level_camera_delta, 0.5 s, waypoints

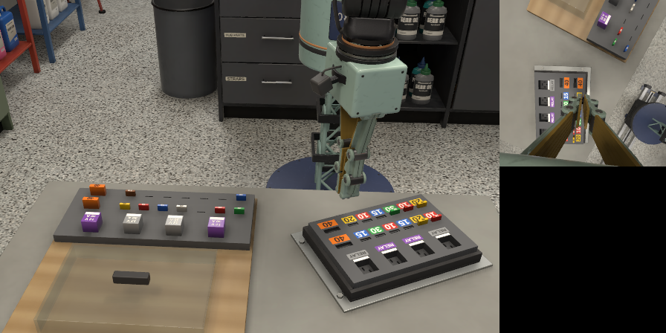R 170 548 782, -1 100 0, -26 -1 97, 4. Base. Camera 659, 0 55 84, 100 0 0

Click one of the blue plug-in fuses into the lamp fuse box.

R600521472500488498496
